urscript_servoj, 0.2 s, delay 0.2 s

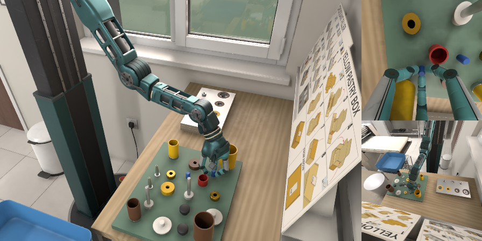R joints 4 28 55 -12 -44 -162, 594 -52 47, 0 0 -100, -96 29 0, 15, tips 0 -16 152, 14 8 153, -14 8 153. Torso joints 845. Base. Camera 793 -720 810, -35 71 -61, 90 44 -1
servoj([0.0726, 0.4874, 0.9605, -0.2029, -0.7694, -2.8212])
rq_move(228)
set_thumb([0.000, -0.016, 0.152])
set_index([0.014, 0.008, 0.153])
set_middle([-0.014, 0.008, 0.153])
set_torso([0.845])
set_base([0.000, 0.000, 0.0000])

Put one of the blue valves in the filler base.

servoj([0.0727, 0.4888, 0.9589, -0.2027, -0.7696, -2.8214])
rq_move(255)
set_thumb([0.000, -0.008, 0.150])
set_index([0.003, 0.002, 0.148])
set_middle([-0.003, 0.002, 0.148])
set_base([0.000, 0.000, 0.0001])
